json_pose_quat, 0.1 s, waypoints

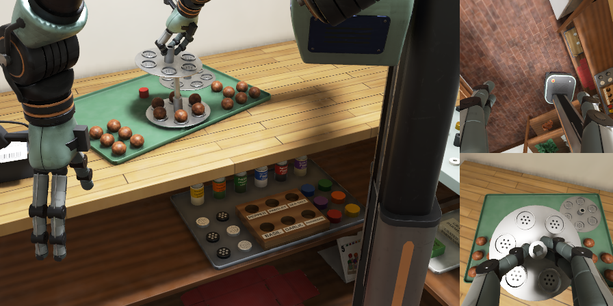R 441 -460 1066, 42 -34 -84, -63 -78 0, 15, tips 0 -16 144, 12 14 146, -12 17 146. L 418 366 1153, 0 0 -100, 0 -100 0, 126, tips 0 75 145, 12 -74 147, -12 -74 147. Base. Camera 143 951 1620, 8 -85 -52, -100 -9 -1
{"right": {"position": [0.441, -0.460, 1.066], "rotation": [0.094, 0.905, -0.318, 0.266], "gripper": 0.015, "thumb": [0.000, -0.016, 0.144], "index": [0.012, 0.014, 0.146], "middle": [-0.012, 0.017, 0.146]}, "left": {"position": [0.418, 0.366, 1.153], "rotation": [0.001, 1.000, 0.000, -0.001], "gripper": 0.126, "thumb": [0.000, 0.075, 0.145], "index": [0.012, -0.074, 0.147], "middle": [-0.012, -0.074, 0.147]}, "base": [0.000, 0.000, 0.000]}

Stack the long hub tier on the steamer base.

{"right": {"position": [0.425, -0.460, 1.051], "rotation": [0.093, 0.905, -0.323, 0.262], "gripper": 0.000, "thumb": [0.000, 0.001, 0.137], "index": [0.012, 0.002, 0.141], "middle": [-0.012, 0.001, 0.140]}, "left": {"rotation": [0.001, 1.000, 0.000, 0.000]}}
